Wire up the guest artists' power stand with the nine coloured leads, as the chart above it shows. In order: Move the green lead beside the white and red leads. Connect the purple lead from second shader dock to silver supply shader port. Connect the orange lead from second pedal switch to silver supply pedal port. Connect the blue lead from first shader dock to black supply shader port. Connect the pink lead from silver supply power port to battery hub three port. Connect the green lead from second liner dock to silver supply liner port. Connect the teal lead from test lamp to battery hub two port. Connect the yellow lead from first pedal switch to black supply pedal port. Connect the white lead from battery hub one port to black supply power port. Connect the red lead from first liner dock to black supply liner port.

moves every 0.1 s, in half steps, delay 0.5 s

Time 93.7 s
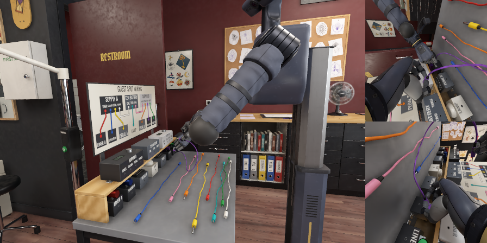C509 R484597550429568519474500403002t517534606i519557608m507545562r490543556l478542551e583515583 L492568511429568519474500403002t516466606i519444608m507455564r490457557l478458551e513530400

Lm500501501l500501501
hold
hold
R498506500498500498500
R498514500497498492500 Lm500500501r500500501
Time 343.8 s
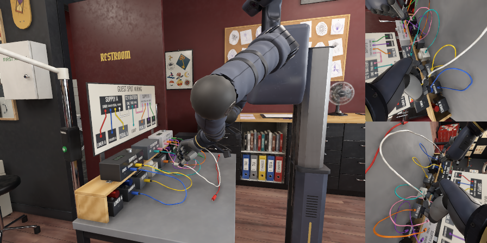C509 R514572493442568545449512415002t517535606i519558608m506545562r490543555l478542550e579531568 L488575443428568487507488401001t516465606i518443608m507455563r490457556l478458551e513502354

R422504496502488498500 L432502531496518500500
R430508498500494500500 L437508527498510500500t500493496i501507496
R443508502 L443508522
R461506506 L456506515t500494497i500506497
R477504506t501509495i501490495 L471504509t500495497i500505497
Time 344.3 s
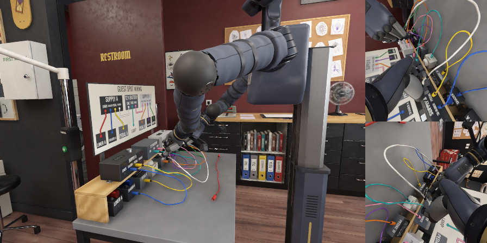C509 R495567486434567533471519406002t517535606i519558608m506545562r490543555l478542550e561523567 L472569453426567504478482404001t518465607i519443608m507455563r490457556l478458551e504490360

R490502503t501506497i501493497 L485504504t500496498i500504498
Rt501505498i501495498 Lm500500501r500501501l500501501
Ri501495497
hold
hold
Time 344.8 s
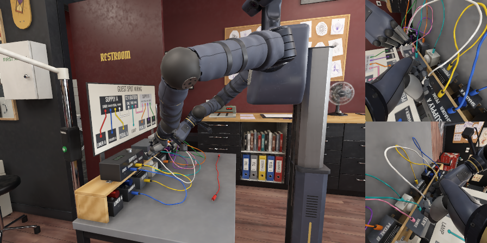C509 R481569487433567532474519405002t517535606i518558608m506545562r490543555l478542550e555521564 L458571458426567507474481405002t517465607i518443608m507455563r490457556l478458551e498488368

L500504498498500496500
L500508498497498490500
L498514500496498483500
L498518498494498479500
L496520498494498477500
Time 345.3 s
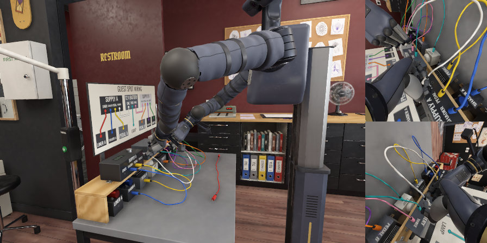C509 R481569487433567532474519405002t517535606i518557608m506545562r490543555l478542550e555520564 L457571458426567507474481405002t517465607i518443608m507455564r490458557l478459552e498488368

L496520498494496477500
L498518498494496479500
L498514498494498483500
L494508499497498490500
L490502503
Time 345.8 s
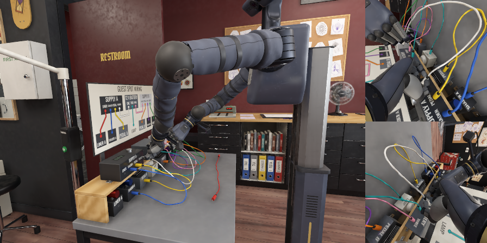C509 R481569487433567532474519405002t517535606i518557608m506545562r490543555l478542550e555521564 L457577457439579502472481406002t517465607i518443608m507455564r490458557l478459552e493481375

L490500503498500498500
L492498501
hold
Li501505497l501500500
Lt499494497
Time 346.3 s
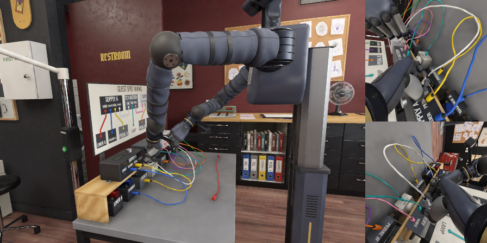C509 R481569487433567532474519405002t517535606i518557608m506545562r490543555l478542550e555521564 L456579457447585499472481406002t517465607i518443608m507455564r490458557l478459552e490474385

R500500500 Lt499493496i501506496
Lt500490495i502509495
L498500502t501483490i503515490m500500501
Lt503476484i505522484
Li505522483m500500499
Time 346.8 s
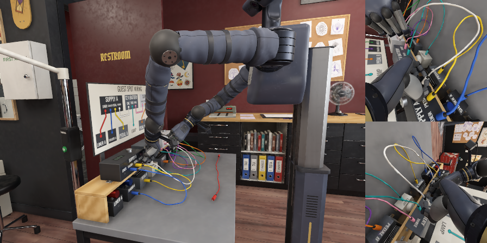C509 R481569487433567532474519405002t517535606i518557608m506545562r490543555l478542550e555521564 L455579457448585498472481406002t517466607i518443608m507455564r490458557l478459552e489472387

Lt503475483r500499499
Rt499505498 L500500502503500508500l500499499
L500498502504500515500
L492496499504500515500t502476483i505521484
L486494500501500510500t501480487i504517488m500499499r499499499l500500499
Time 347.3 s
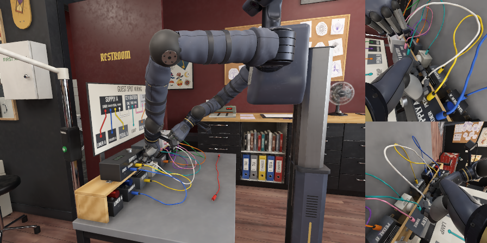C509 R481569487433567532474519405002t517535606i518557608m506545562r490543555l478542550e555521564 L455579457447585498472481406001t517465607i519443608m507455564r490458557l478459552e489472387

L486494500489500509500t500482489i503516490
L487496505477500510500t501480486i504518488m500500499
L489498505471500511500t501478484i504520486e484474553
L490498503473500509500t501476482i504521484r500501500l500500501e490486541
L490498499496498502500t501475481i505522483m500500501e500504500
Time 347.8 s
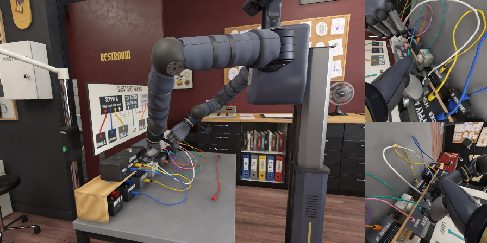C509 R481569486433567532474519405002t516535606i518557608m506545562r490543555l478542550e555521564 L455579457440580500473481406001t518465607i519443608m507455563r490457556l478458551e491480380

L490498499519498494500t501475482e510520463
Re496494502 L490498497531500491500l501500500
L488498497531500493500
L490498499508500501500
L490500501481500508500
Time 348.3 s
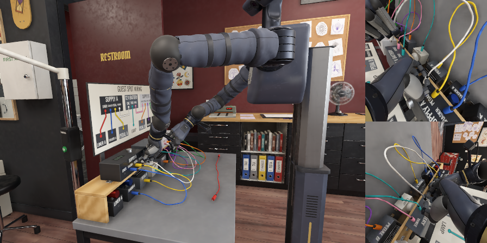C509 R481569487433567532474519405002t516535606i518557608m506545562r490543555l478542550e555520564 L454578458436575487475463410001t519465607i519443608m507455562r490457555l477458551e489476387

L489500505469500511500
L490498503471500511500e488488539
L488498501493500505500
L488498497518500498500
L488496497533500494500
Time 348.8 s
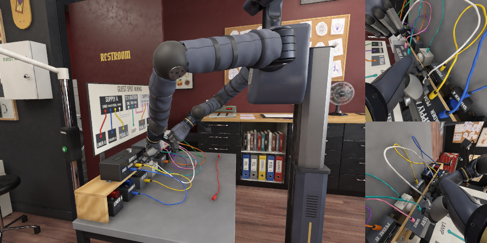C509 R481569486433567532474519405002t516535606i518557608m506545562r490543555l478542550e554520564 L454579458437578496474474407001t519465607i519443608m507455563r490457555l478458551e491480381

L486498497531500495500
L486498498508502503500
L486498502483502510500
L485498504470500515500t500475481
L486500502470500515500
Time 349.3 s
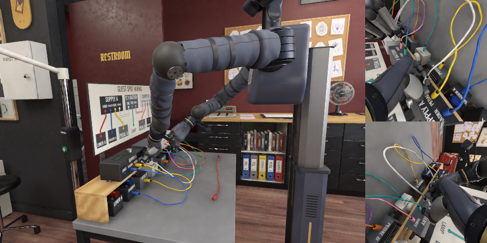C509 R481569487433567532474519405002t516535606i518557608m506545562r490543555l478542550e554520564 L454578458436577497474474407001t519465607i519443608m507455563r490457555l478458551e492483379

L488498501481500510500
L490496499491500505500
hold
hold
hold
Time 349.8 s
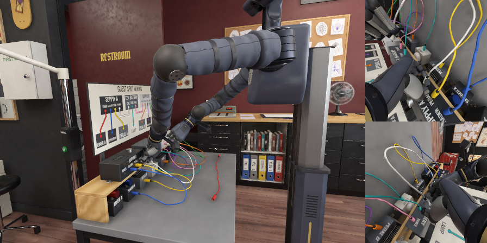C509 R481569487433567532474519405002t516535606i518557608m506545562r490543555l478542550e554520564 L453579458431571489475463411001t519465607i519443608m507455563r490457555l478458551e491483383

L494498499t500480486i504518488
L498498500t499493496i501507497
L500498500t500501500i500499500
L500498500t500502500i500498500
L506494501t501504500i500497500
L512490501t500505501i499496500
